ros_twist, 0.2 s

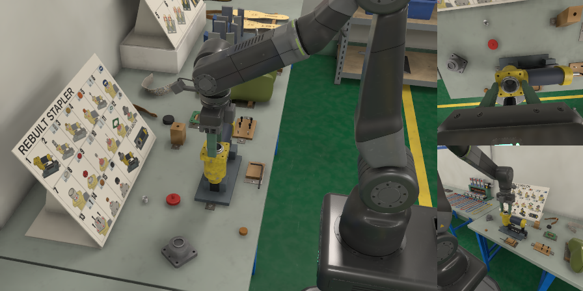R 447 -59 961, 0 0 -100, 0 -100 0, 51. Base. Camera 261 821 1673, 15 -77 -62, -98 -20 1

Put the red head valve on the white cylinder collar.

twist: {linear: {x: 0.017, y: 0.009, z: 0.084}, angular: {x: 0.00, y: 0.00, z: -0.02}}
gripper: {position: 0.051}
cmd_vel: {linear: {x: 0.000, y: 0.000}, angular: {z: 0.00}}
